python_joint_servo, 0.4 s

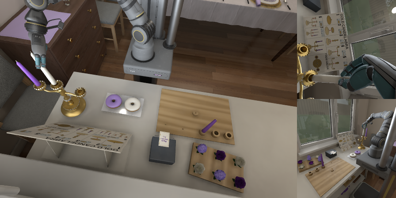R joints 109 30 73 87 0 49 -81, 412 -351 1138, 17 -37 -91, 91 42 0, 7, tips 13 30 104, 18 47 104, 4 51 105. Torso joints 577. Base. Camera 775 109 1597, -52 -3 -86, -15 99 5
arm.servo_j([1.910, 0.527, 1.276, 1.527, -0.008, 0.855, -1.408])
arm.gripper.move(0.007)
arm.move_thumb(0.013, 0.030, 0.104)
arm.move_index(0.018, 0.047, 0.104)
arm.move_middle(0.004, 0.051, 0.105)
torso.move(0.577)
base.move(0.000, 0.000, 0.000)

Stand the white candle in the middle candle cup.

arm.servo_j([1.939, 0.511, 1.292, 1.563, 0.000, 0.825, -1.415])
arm.gripper.move(0.000)
arm.move_thumb(0.012, 0.039, 0.101)
arm.move_index(0.018, 0.045, 0.103)
arm.move_middle(0.004, 0.044, 0.101)
